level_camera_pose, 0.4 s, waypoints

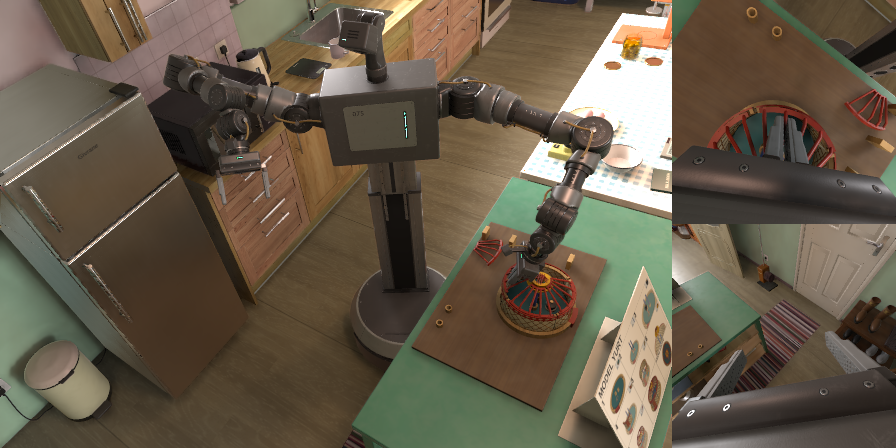R -395 905 1058, 9 64 -76, -94 -20 -28, 110. L 343 1293 982, -35 93 9, 23 0 97, 4. Base. Camera 1437, -11 70 71, 99 15 0
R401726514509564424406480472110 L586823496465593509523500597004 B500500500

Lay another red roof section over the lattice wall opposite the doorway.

L586825496465593508523500597000
